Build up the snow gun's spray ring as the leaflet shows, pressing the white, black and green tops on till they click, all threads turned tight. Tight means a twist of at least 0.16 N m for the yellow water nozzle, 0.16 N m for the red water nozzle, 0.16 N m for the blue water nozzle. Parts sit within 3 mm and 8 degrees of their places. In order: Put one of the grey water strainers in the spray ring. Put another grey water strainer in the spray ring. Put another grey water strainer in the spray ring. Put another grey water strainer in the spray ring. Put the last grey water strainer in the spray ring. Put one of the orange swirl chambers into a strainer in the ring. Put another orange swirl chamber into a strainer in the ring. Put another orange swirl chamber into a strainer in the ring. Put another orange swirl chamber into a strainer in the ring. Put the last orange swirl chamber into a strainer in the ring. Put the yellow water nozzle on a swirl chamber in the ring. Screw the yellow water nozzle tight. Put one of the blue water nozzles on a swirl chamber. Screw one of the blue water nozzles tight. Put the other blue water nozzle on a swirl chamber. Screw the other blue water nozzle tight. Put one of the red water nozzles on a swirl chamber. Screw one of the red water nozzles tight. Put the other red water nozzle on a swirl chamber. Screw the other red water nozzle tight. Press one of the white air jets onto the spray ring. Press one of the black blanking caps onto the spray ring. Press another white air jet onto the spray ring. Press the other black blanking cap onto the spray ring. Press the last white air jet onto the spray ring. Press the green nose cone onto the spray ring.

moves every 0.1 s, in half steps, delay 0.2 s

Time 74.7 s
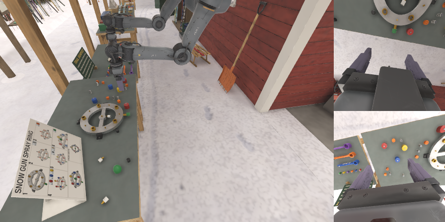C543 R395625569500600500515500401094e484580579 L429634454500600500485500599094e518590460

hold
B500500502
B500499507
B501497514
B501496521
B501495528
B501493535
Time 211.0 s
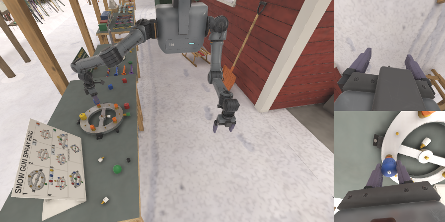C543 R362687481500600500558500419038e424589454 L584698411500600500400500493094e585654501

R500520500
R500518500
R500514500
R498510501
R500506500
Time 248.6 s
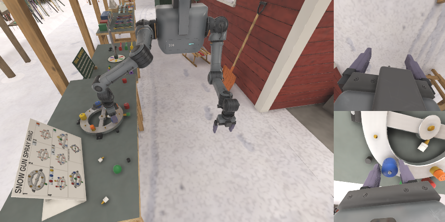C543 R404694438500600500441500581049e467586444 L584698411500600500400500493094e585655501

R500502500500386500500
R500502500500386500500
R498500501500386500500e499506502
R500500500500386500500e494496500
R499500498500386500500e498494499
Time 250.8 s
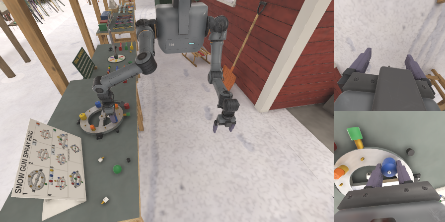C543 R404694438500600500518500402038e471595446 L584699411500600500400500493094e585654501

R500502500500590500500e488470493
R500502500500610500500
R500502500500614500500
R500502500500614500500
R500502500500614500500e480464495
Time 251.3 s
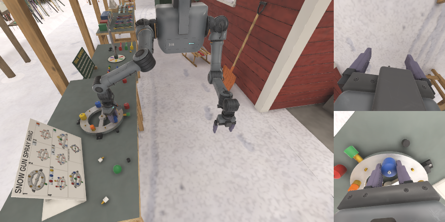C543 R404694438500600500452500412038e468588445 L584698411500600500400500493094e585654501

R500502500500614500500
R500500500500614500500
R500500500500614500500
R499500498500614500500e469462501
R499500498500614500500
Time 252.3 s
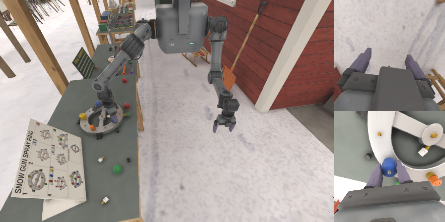C543 R404694438500600500446500584038e457572444 L583699411500600500400500493094e585655501

R500500500501614502500e498496501
R500500500500614500500e502502499
R500500500500614500500e500496500
R500500500501614502500
R500500500500614500500
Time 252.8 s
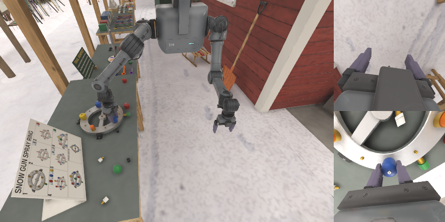C543 R404694438500600500550500587038e457572444 L584698411500600500400500493094e585654501

R500500500500606500500
R500500500500566500500
R500500500500524500500
hold
hold
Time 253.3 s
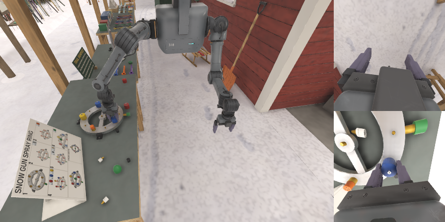C543 R404694438500600500599500512038e451566445 L583699411500600500400500493094e585655501

R500500500500500500511
hold
hold
hold
R500500500500490500500
R500500500500450500500
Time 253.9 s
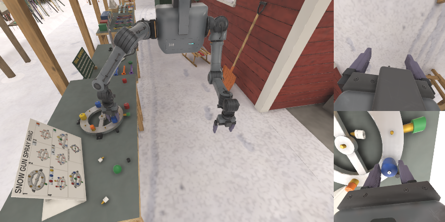C543 R404694438500600500600500510049e450566445 L584698411500600500400500493094e585655501

R500500500500410500500
R500500500500390500500
R500500500500386500500
R500502500500386500500
R500502500500386500500
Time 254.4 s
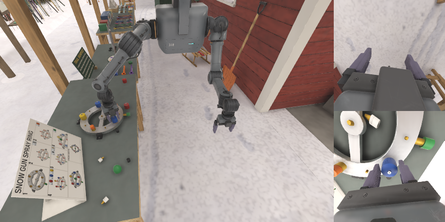C543 R404694438500600500578500563049e456571444 L584698411500600500400500493094e585655501

R500500500500386500500
R500500500500388500500
R500500500500386500500
R500500500500386500500
R500500500500388500500
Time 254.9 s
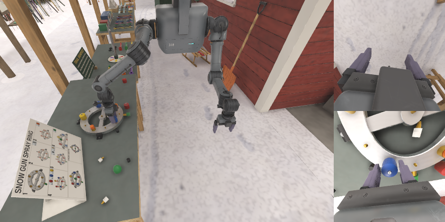C543 R404694438500600500470500595049e465583444 L584698411500600500400500493094e585655501

R500500500500386500500
R500500500500386500500
R500500500500386500500e510526505
R500500500500386500500
R499500498500386500500e503516503
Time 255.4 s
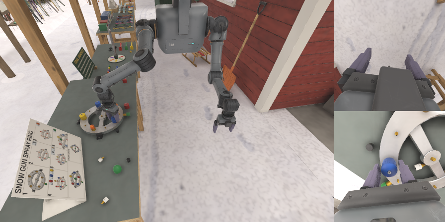C543 R404694438499600500404500528049e470592445 L584698411500600500400500493094e585655501

R500502500502386499500e501510502
R500500500502386499500e496498499
R501500502500386500500e498502501
R500500500500386500500e500500500
R500500500500386500500e498504501
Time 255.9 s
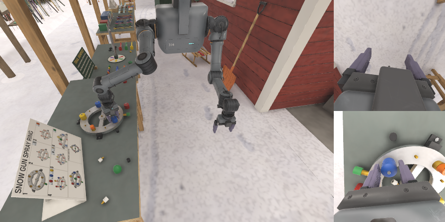C543 R404694438500600500431500428049e471595446 L584698411500600500400500493094e585654501

R500500500500394500500e498496499
R500500500502436499500
R500500500502478499500
R500500500500496500500
hold
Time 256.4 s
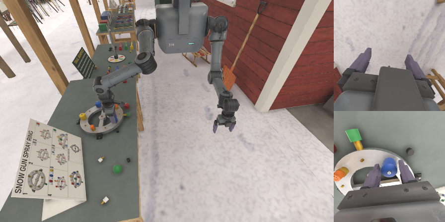C543 R404694438500600500516500401049e471595446 L584699411500600500400500493094e585654501

R500500500500500500483
hold
hold
hold
hold
hold
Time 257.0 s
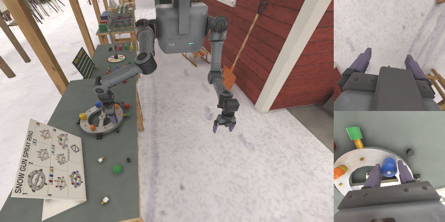C543 R404694438500600500519500402039e471595446 L584698411500600500400500493094e585654501

R500500500500508500493
R500500500500550500504
R500500500500592500500e488468493
R500500500498610501500
R500500500498614501500
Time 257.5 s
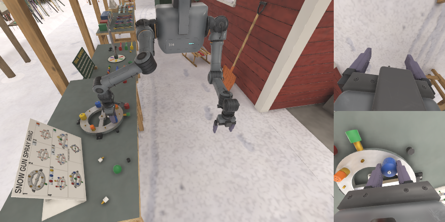C543 R404694438500600500502500400038e470594446 L584698411500600500400500493094e585654501

R500500500500614500500e484460494
R499500498498614501500
R499500498498614501500
R499500498500614500500
R499500498501614502500e477460498
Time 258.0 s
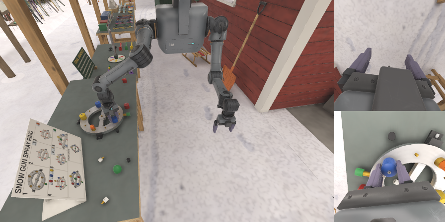C543 R404694439500600500413500450038e465584444 L584699411500600500400500493094e585655501

R499500498501614502500
R499500498501614502500
R499500498501614502500e482474501
R499500498501614502500e492488500 Le500496500
R499500498501614502500e498496501
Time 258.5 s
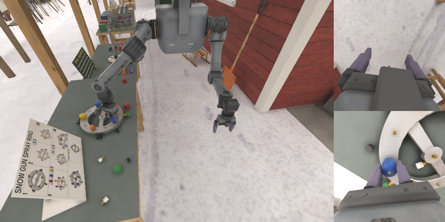C543 R404694438500600500416500554038e458574444 L584699411500600500400500493094e585655501

R500500500501614502500e508506500
R500500500501614502500e506502500
R500500500501614502500e500496500 Le500500500
R500500500501614502500e500500500
R500500500500614500500e502504499
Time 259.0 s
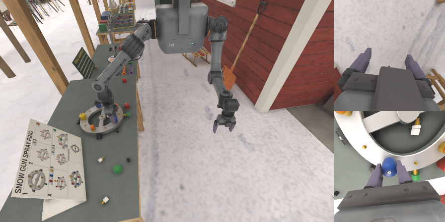C543 R404694438500600500508500600038e457572444 L584699411500600500400500493094e585655501

R500500500500614500500e500496500
R500500500500614500500
R500500500500608500500
R500500500500568500500
hold
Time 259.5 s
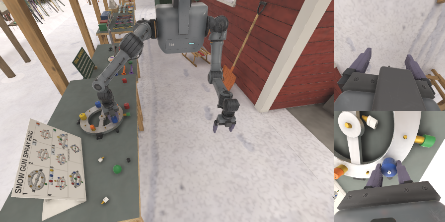C543 R404694438500600499592500539038e455570444 L584698411500600500400500493094e585654501

hold
hold
R500500500500500500511
hold
hold
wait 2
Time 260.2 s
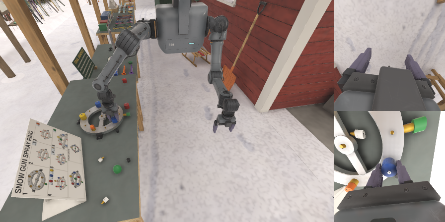C543 R404694438500600500599500510043e452567445 L584698411500600500400500493094e585654501

hold
R500500500500474500500
R500500500500428500500
R500500500500396500500
R500500500502388499500
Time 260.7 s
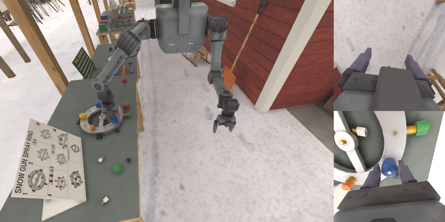C543 R404694438500600499597500526049e453568445 L583698411500600500400500493094e585654501

R500500500500386500500
R500500500500386500500
R500500500500386500500
R500500500500386500500
R500500500500386500500
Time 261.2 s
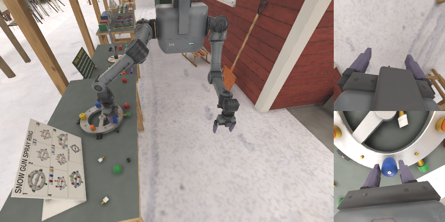C543 R404694438500600500524500597049e462578444 L584698411500600500400500493094e585654501

R500500500500386500500
R500500500500388500500
R500500500500388500500
R500502500500386500500
R500502500500386500500
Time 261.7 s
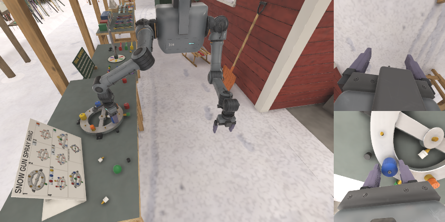C543 R404694438500600500425500566049e468588445 L584698411500600500400500493094e585654501

R500500500500386500500e506524505
R498500501500386500500e498506501
R498500501500386500500e498504501
R500500500502386499500e498500501
R502500499502386499500e498494499
